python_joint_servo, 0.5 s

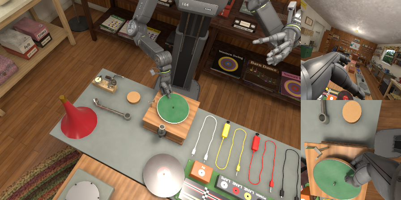R joints 24 21 -47 101 -154 71 6, 513 -18 141, 68 62 -39, -25 -30 -92, 16, tips 12 26 104, 18 55 104, 3 54 105, -10 54 102, -23 52 92. L joints 20 49 16 127 70 -58 66, 498 254 555, 42 -84 -34, -90 -33 -28, 81, tips 13 10 103, 18 -89 104, 3 -89 105, -11 -90 102, -24 -88 86. Torso joints 849. Base. Camera 1062 33 989, -50 -13 -85, -30 95 3
right.servo_j([0.410, 0.367, -0.826, 1.767, -2.684, 1.245, 0.099])
right.gripper.move(0.016)
right.move_thumb(0.012, 0.026, 0.104)
right.move_index(0.018, 0.055, 0.104)
right.move_middle(0.003, 0.054, 0.105)
right.move_ring(-0.010, 0.054, 0.102)
right.move_little(-0.023, 0.052, 0.092)
left.servo_j([0.349, 0.849, 0.271, 2.225, 1.228, -1.012, 1.149])
left.gripper.move(0.081)
left.move_thumb(0.013, 0.010, 0.103)
left.move_index(0.018, -0.089, 0.104)
left.move_middle(0.003, -0.089, 0.105)
left.move_ring(-0.011, -0.090, 0.102)
left.move_little(-0.024, -0.088, 0.086)
torso.move(0.849)
base.move(0.000, 0.000, 0.000)

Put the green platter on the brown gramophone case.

right.servo_j([0.782, 0.394, -1.181, 1.619, -2.351, 1.434, 0.331])
right.gripper.move(0.019)
right.move_thumb(0.012, 0.024, 0.105)
right.move_index(0.018, 0.055, 0.106)
right.move_middle(0.003, 0.055, 0.105)
right.move_ring(-0.010, 0.055, 0.102)
right.move_little(-0.023, 0.057, 0.092)
left.servo_j([0.348, 0.850, 0.273, 2.227, 1.229, -1.012, 1.150])
